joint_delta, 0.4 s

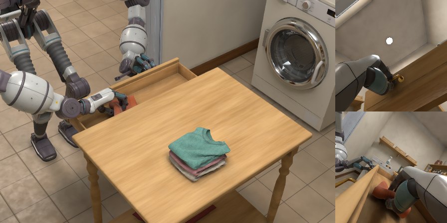R joints 133 41 -130 105 37 27 39, 669 25 736, 6 59 -80, 8 80 59, 24, tips 22 36 153, 30 81 154, 6 81 154. L joints 14 53 -30 118 -116 -71 137, 538 300 724, 100 1 0, 0 1 -100, 0, tips 20 -57 151, 30 -66 153, 5 -60 152. Torso joints 282. Base. Camera 1979 -774 2073, -58 47 -66, 61 79 3

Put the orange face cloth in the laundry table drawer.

R502499497500495503499511t499494500i500505500m500505500 L496503501504499497499500t506470484i498521491m502505497 B500500500
